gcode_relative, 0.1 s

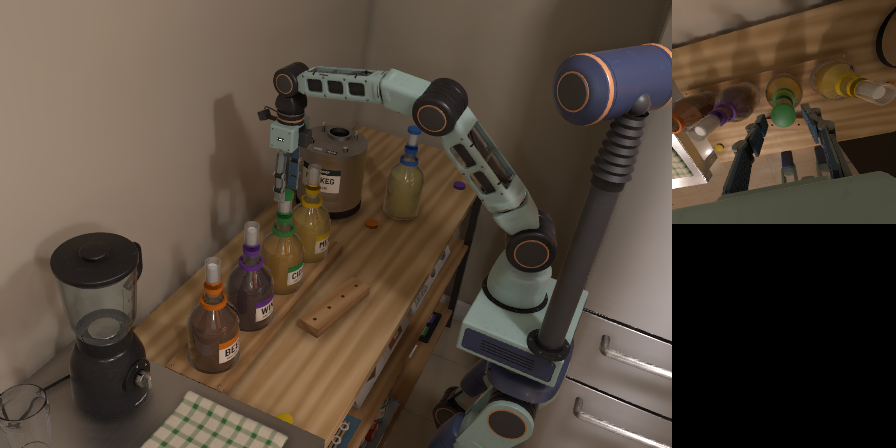R 616 50 322, -1 1 -100, 9 -100 -1, 61. Base. Camera -101 1319 1219, 34 -75 -56, -88 -47 9

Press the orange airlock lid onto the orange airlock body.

G91 G1 X-4.7 Y-11.0 Z7.4 A-0.3 B-0.3 C-1.0 S60.5
